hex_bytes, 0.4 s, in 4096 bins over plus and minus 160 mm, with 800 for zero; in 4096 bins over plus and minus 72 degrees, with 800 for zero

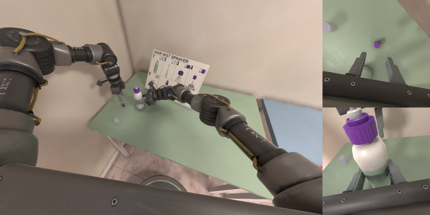R -154 528 506, -93 37 7, 7 0 100, 50. L -266 510 516, 1 100 0, -10 1 99, 47. Base. Camera 600, 0 77 64, 100 0 0

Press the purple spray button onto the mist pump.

800800800800800800A248628148FA7FB7FE79B98F800800800
